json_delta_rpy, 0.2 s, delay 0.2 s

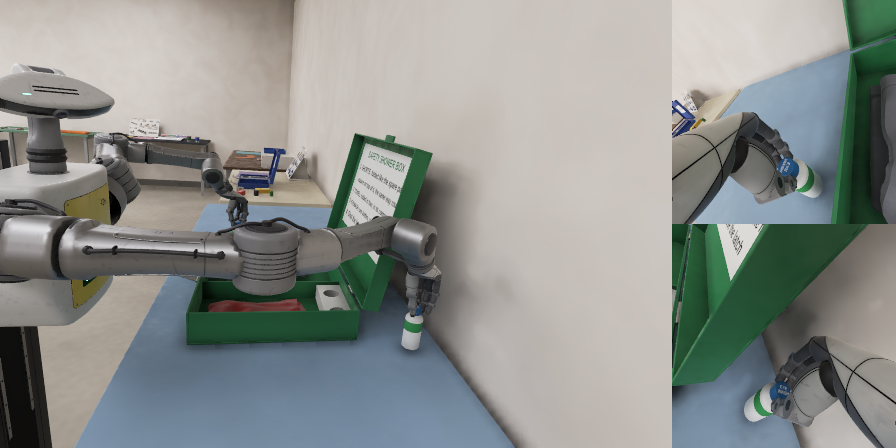R 856 -37 115, 0 0 -100, 71 70 0, 20, tips 16 32 134, 25 69 136, 7 68 136, -12 63 132. L 386 688 116, 0 -1 -100, -71 -71 1, 20, tips 15 -31 134, 25 -68 136, 6 -66 135, -11 -61 131. Base. Camera 464 -874 557, 19 95 -26, 98 -18 8

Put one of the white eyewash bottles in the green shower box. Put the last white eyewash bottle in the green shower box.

{"right": {"position": {"x": -0.8, "y": -3.8, "z": 13.8}, "grip": 0.05, "thumb": {"thumb_x": 0.2, "thumb_y": 4.4, "thumb_z": -1.0}, "index": {"index_x": 0.1, "index_y": -2.0, "index_z": -0.8}, "middle": {"middle_x": -0.7, "middle_y": -2.2, "middle_z": -0.3}}, "left": {"position": {"x": 0.9, "y": -0.4, "z": 14.0}, "grip": 0.05, "thumb": {"thumb_x": 0.0, "thumb_y": -2.0, "thumb_z": -1.0}, "index": {"index_x": -0.1, "index_y": 1.0, "index_z": -1.0}, "middle": {"middle_x": 0.0, "middle_y": 1.0, "middle_z": -0.1}}}
